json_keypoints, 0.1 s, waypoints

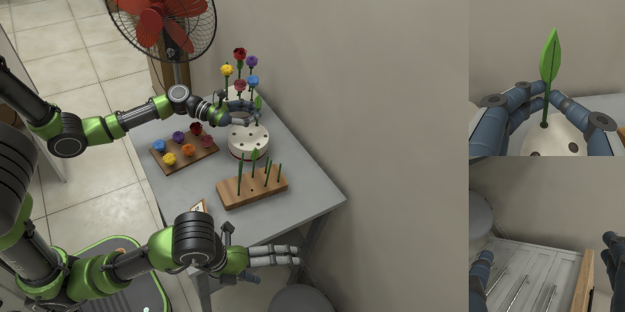R 447 -422 892, 76 -42 -49, 43 -24 87, 126, tips 0 -75 146, 12 74 147, -12 74 147. L 700 -2 894, 92 -38 -12, -38 -92 1, 2, tips 0 10 146, 12 -9 147, -12 -9 147. Base. Camera 213 -594 1606, 36 52 -77, 83 -55 2
{"right": {"points": [355.1, -371.7, 950.8, 415.1, -404.5, 828.1, 478.1, -439.6, 955.1], "thumb": [0.0, -74.9, 145.6], "index": [11.5, 73.7, 146.7], "middle": [-11.5, 73.7, 146.7]}, "left": {"points": [590.2, 43.2, 908.0, 696.1, -12.6, 894.0, 704.4, 7.6, 893.8], "thumb": [0.0, 10.0, 145.7], "index": [11.5, -9.1, 147.0], "middle": [-11.5, -8.9, 147.0]}, "base": [0.0, 0.0, 0.000]}

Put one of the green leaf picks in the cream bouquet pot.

{"right": {"points": [355.6, -372.1, 950.4, 415.6, -404.9, 827.7, 478.6, -439.9, 954.8], "index": [11.5, 73.6, 146.8], "middle": [-11.5, 73.6, 146.8]}, "left": {"points": [590.2, 43.7, 907.7, 696.3, -11.7, 894.1, 704.0, 6.7, 894.0], "thumb": [0.0, 3.8, 143.8], "index": [11.5, -4.1, 145.5], "middle": [-11.5, -3.8, 145.1]}, "base": [-0.8, 0.5, 0.000]}
